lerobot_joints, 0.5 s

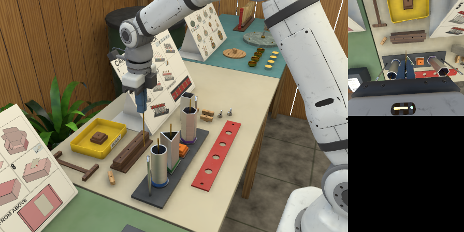R joints 10 32 93 0 55 -16, 618 -104 209, 0 0 -100, 10 -99 0, 3. Torso joints 545. Base. Camera 150 509 686, 42 -72 -55, -86 -51 1
{"j1.pos": 10.5, "j2.pos": 31.9, "j3.pos": 93.2, "j4.pos": -0.2, "j5.pos": 55.0, "j6.pos": -16.3, "grip.pos": 3, "t1.pos": 544.7, "forward.pos": 0.0, "left.pos": 0.0, "turn_left.pos": 0.0}

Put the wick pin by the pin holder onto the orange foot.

{"j1.pos": 20.7, "j2.pos": 26.0, "j3.pos": 103.0, "j4.pos": -0.6, "j5.pos": 51.2, "j6.pos": -26.3, "grip.pos": 0, "t1.pos": 544.7, "forward.pos": -0.1, "left.pos": 0.0, "turn_left.pos": 0.0}
